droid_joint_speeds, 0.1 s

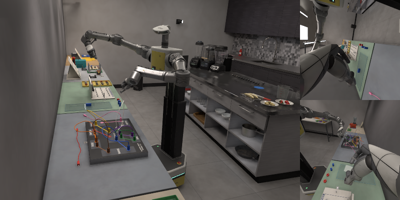R joints 85 86 -73 79 147 -92 -40, 554 -430 422, -41 19 -89, 42 91 0, 14, tips 16 29 122, 18 73 123, 7 47 80, -11 44 71. L joints 49 69 -49 121 123 -44 -100, 552 126 244, 45 -52 -72, 63 76 -16, 18, tips 16 -26 122, 18 -75 123, 7 -47 80, -11 -43 71. Torso joints 845. Base. Camera 1321 1700 759, -52 -79 -32, -84 54 4

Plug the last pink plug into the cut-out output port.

[-0.01, 0.00, 0.00, 0.00, 0.00, 0.01, 0.00, 0.86, 0.000, 0.000, 0.000, 0.000, 0.000, 0.000, 0.000, 0.000, 0.000, 0.000, 0.000, 0.000, -0.07, -0.28, 0.00, -0.12, -0.62, -0.18, 0.99, 0.82, 0.000, 0.000, 0.000, 0.000, 0.000, 0.000, 0.000, 0.000, 0.000, 0.000, 0.000, 0.000, 0.004, 0.000, 0.000, 0.00]
